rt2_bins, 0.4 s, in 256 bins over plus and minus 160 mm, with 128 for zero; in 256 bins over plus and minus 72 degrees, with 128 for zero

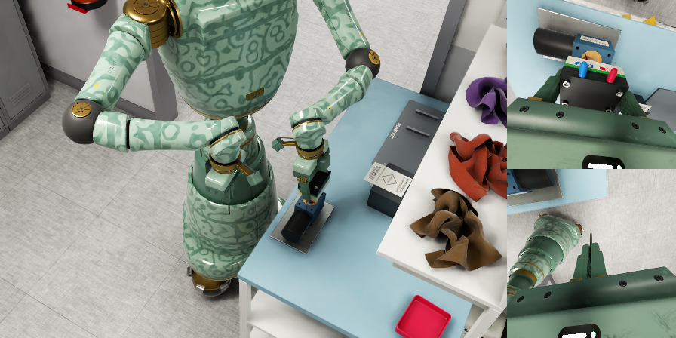R 406 -258 224, 0 0 -100, 50 -86 0, 3. L 443 -14 137, 15 9 -98, -43 90 2, 80. Base. Camera 1093 -662 1296, -52 36 -77, 56 83 1

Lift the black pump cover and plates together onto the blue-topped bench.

0 128 128 128 128 128 128 255 118 192 150 128 128 128 93 128 128 128
